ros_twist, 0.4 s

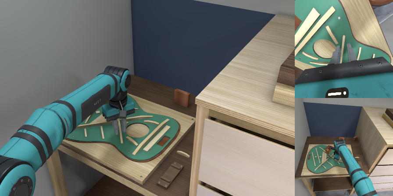R 601 -64 46, 0 0 -100, -68 73 0, 21. Camera -284 -397 822, 80 20 -56, 23 -97 -2

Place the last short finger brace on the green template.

twist: {linear: {x: -0.008, y: -0.273, z: 0.000}, angular: {x: 0.00, y: 0.01, z: 0.53}}
gripper: {position: 0.021}
